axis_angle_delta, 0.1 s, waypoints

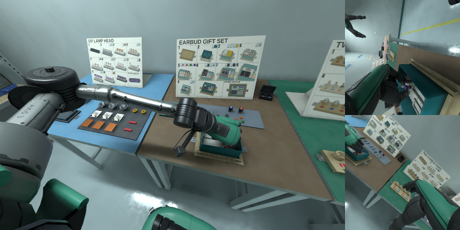R 302 -422 235, 0 0 -100, 98 21 0, 96, tips 15 -12 123, 21 106 124, 4 106 125, -13 107 122, -28 104 102. L 449 -38 54, 59 -16 -79, 23 97 -2, 6, tips 15 -32 124, 16 -62 126, 6 -44 75, -10 -40 66, -21 -39 59. Base. Camera 169 32 427, 63 30 -72, 36 -93 -7

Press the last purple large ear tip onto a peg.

right position: 0.1 0.0 0.0; rotation: 0.08 -1.00 -0.04 0.6; thumb: 0.0 0.0 0.0; index: 0.0 0.0 0.0; middle: 0.0 0.0 0.0; ring: 0.0 0.0 0.0; little: 0.0 0.0 0.0
left position: 0.0 0.0 -0.3; rotation: 0.02 -0.03 -1.00 0.5; gripper: 0.5; thumb: 0.0 0.0 0.0; index: 0.0 0.0 0.0; middle: 0.0 0.0 0.0; ring: 0.0 0.0 0.0; little: 0.0 0.0 0.0
base: 0.0 0.0 0.0
